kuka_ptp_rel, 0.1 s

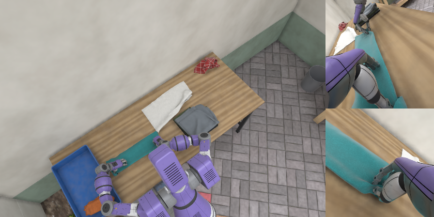R joints 68 41 -69 115 19 -77 69, 482 -110 20, -1 0 -100, 100 0 -1, 0, tips 22 44 121, 30 57 125, 4 56 124, -13 54 121. L joints 77 51 -62 76 105 -70 -79, 502 241 29, 0 0 -100, -1 100 0, 96, tips 15 9 124, 21 -101 126, 4 -103 126, -13 -104 122. Torso joints 425. Base. Camera -85 141 1983, 37 -22 -90, -59 -81 -5

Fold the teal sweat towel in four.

R: PTP_REL {A1 0.09, A2 0.33, A3 0.19, A4 0.30, A5 0.30, A6 -0.06, A7 -0.13}
L: GRIP(95.8)
